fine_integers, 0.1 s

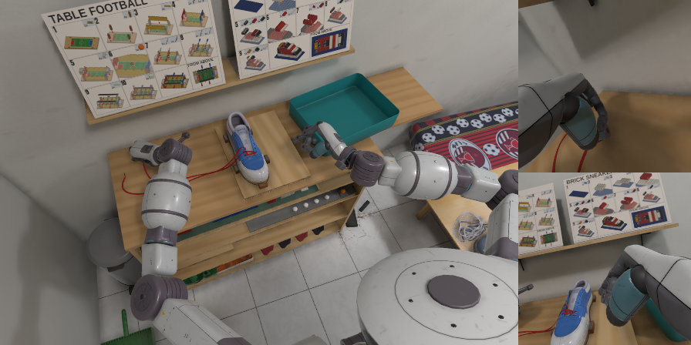R 765 -104 964, 52 63 -57, 85 -33 41, 0, tips 29 54 100, 26 59 154, 9 55 93. L 1004 415 798, 26 22 -94, -57 -75 -34, 0, tips 24 -50 134, 28 -65 136, 9 -56 79. Base. Camera 176 271 1826, 51 -20 -84, -37 -93 0
76475,-10394,96378,-20254,-17116,-13568,0,2925,5392,10000,2587,5930,15351,856,5456,9266,100414,41540,79837,-26735,9221,-2585,0,2398,-4989,13369,2770,-6501,13605,894,-5617,7890,0,0,0

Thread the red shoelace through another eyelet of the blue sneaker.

76433,-10356,96374,-20235,-17118,-13573,0,2920,5442,9980,2572,5907,15377,869,5445,9317,100669,41374,79640,-26604,9100,-2201,0,2498,-4789,13169,2770,-6801,13405,894,-5417,8790,-4,0,1
